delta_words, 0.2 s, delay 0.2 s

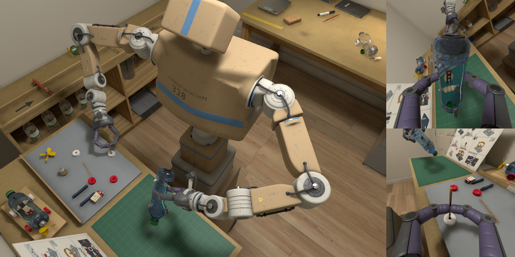R -357 1024 681, 30 39 -87, -94 0 -33, 0, tips 0 -8 130, 0 7 131. L -109 925 438, -76 46 45, 64 61 47, 44, tips 0 32 145, 0 -29 146. Base. Camera 1087, 0 79 61, 100 0 0

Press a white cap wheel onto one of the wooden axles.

R left 2 down 4t500502499i500496498 L right 0 close 15t500484495i500523493 B500500500
